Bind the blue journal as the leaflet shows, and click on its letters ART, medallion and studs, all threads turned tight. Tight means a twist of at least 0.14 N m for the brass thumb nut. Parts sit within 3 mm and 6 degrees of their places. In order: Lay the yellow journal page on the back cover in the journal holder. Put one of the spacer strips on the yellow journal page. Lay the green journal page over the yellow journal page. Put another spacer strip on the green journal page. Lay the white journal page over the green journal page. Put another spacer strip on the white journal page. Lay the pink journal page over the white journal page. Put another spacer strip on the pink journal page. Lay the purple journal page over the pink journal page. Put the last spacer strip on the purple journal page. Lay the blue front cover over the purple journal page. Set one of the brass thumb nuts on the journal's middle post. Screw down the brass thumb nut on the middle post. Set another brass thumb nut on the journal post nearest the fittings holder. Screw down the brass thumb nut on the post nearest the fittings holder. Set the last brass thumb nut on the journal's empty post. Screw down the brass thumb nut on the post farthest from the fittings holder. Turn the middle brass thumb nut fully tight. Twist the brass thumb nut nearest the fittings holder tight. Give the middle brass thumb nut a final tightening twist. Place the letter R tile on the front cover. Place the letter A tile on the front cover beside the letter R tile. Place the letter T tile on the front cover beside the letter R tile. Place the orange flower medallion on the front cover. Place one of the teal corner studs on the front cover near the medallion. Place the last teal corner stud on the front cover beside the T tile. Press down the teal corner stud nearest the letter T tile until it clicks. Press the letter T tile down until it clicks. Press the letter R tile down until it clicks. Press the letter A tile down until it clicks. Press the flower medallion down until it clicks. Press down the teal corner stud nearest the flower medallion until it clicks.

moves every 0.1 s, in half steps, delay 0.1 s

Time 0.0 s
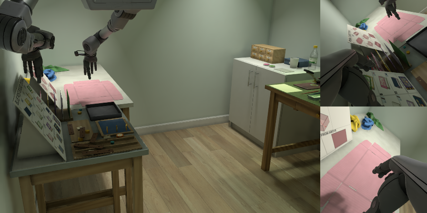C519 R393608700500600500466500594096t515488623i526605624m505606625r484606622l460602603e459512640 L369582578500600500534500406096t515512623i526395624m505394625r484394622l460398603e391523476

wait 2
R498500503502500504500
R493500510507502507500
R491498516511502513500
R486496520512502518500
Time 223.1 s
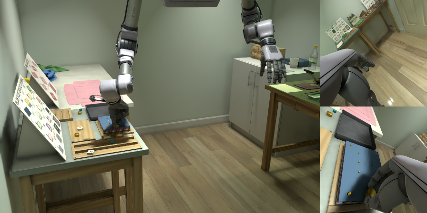C519 R450637581500600500518500598018t515529624i522562625m505562625r489540566l473538560e461556627 L617582581500600500492500600096t515512623i526395624m505394625r484394622l460398603e623523686

Rt501512497i500496498m500497498r500500497l500500497
Rt501508498i500497499m500498499r500500497
R499500502500504500500i500496499m500497499r500500497l500500498
R499500502500528500500t501508498r500500497l500500498
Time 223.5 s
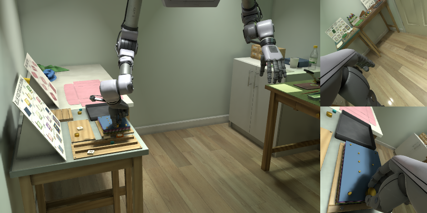C519 R450637581500600500518500598014t515532624i522562625m505562624r489540563l473538557e460556627 L617582581500600500492500600096t515512623i526395624m505394625r484394622l460398603e623523686

R499500502500558500500r500500497l500500498
R499502502500586500500t501509498i500496499m500497499r500500497l500500498
R499502502500606500500t502511497i500495499m500496499r500501497l500500498
R500500503500614497500t502512496i500494498m500495498r500501497l500501498
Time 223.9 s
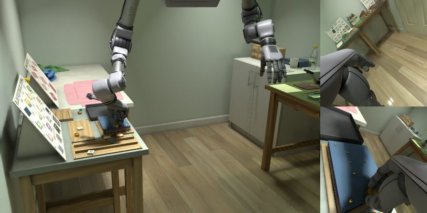C519 R450637581499600500571501571014t515533624i522562625m505561624r489540559l473538554e446551630 L617582581500600500492500600096t515512623i526395624m505394625r484394622l460398603e623523686

R500498503500616497500l500501498
R502500501498618499500r500501498l500501498
R503500502498618499500
R503500502497616498500
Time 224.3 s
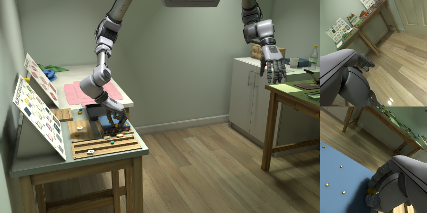C519 R450637581499600501600501503013t515533624i522561625m505561624r488542556l473539552e431539643 L617582581500600500492500600096t515512623i526395624m505394625r484394622l460398603e623523686

R502500501497616498500r500501500l500501499
R503498500498612499500
R503500500497604500500
R501500498497592500500
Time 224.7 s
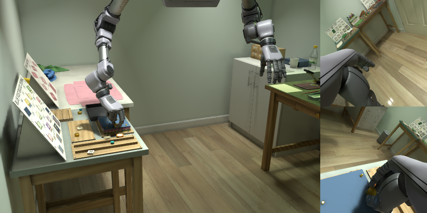C519 R450637581500600501562501422013t515533623i522562624m505561624r488543556l472540551e436533658 L617582581500600500492500600096t515512623i526395624m505394625r484394622l460398603e623523686

R501498498497574500500
R501498498497566500500
R501500498499560502500
R501500498499556502500
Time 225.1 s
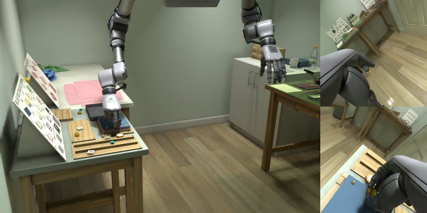C519 R450637581501600501516501401013t515533623i522562625m505561624r488543556l472540551e451536666 L617582581500600500492500600096t515512623i526395624m505394625r484394622l460398603e623523686

R501498498499552502500
R504498498499550502500
R504500498497548500500
R502500497497554500500
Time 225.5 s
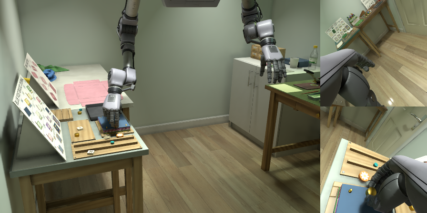C519 R451637581500600501483501402013t515533623i522562625m505561624r488543556l472540551e460538667 L617582581500600500492500600096t515512623i526395624m505394625r484394622l460398603e623523686

R500500497500578500500
R500498497500604500500
R501498496499616502500
R498500496499616502500
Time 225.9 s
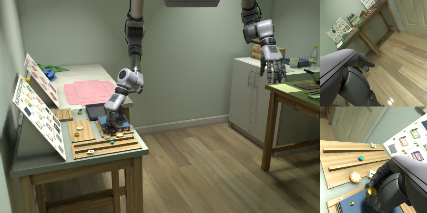C519 R451637581500600500428500431013t515533623i522562625m505561624r488543556l472540551e474544664 L617582581500600500492500600096t515512623i526395624m505394625r484394622l460398603e623523686

R498500496500616500500
R498498499500618500500
R498498499502616501500
R498500499503616500500
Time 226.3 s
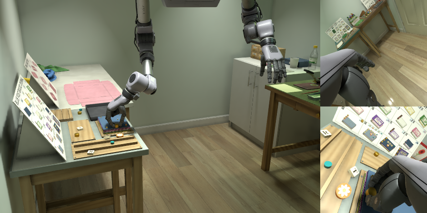C519 R450637581500600498401500511013t515533623i522561624m505561624r488543556l472540551e483552648 L617581581500600500492500600096t515512623i526395624m505394625r484394622l460398603e623523686

R498500499501616498500
R498498499501612498500
R497498500504594498500
R497500500504570498500
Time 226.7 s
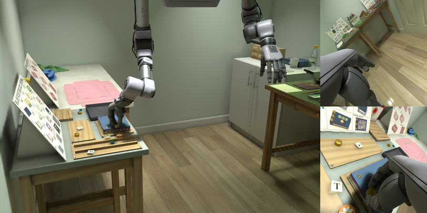C519 R450637581499600498441501581013t515533623i522562624m505561624r488543556l472540551e477557633 L617581581500600500492500600096t515512623i526395624m505394625r484394622l460398603e623523686

R498498499501540498500
R500498500501514498500
hold
hold
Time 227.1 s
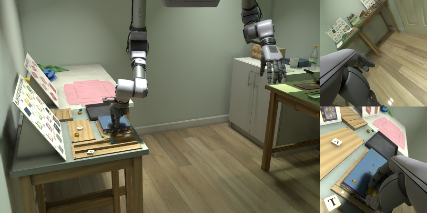C519 R450637581499600499463500593013t515533623i522562625m505561624r488543556l472540551e474558630 L617582581500600500492500600096t515512623i526395624m505394625r484394622l460398603e623523686

Rt502508498i500496499m500497499
Rt501502500i500499500m500499500
R500498500500492500500t500499500i500501500m500501500
R500498500500468500500
R500496503500440500500t500499500i500501500m500501500
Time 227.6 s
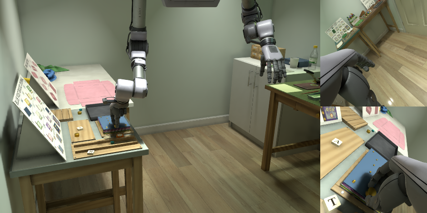C519 R450637581500600500454500589017t515531624i522563625m505563625r488543556l472540551e475557631 L617582581500600500492500600096t515512623i526395624m505394625r484394622l460398603e623523686

R502494501500412500500i500501500m500501500
R502494501500392500500t500499500
R502496501500384500500
R502498501499382502500t500499500i500501500m500502500r500499503l500499503
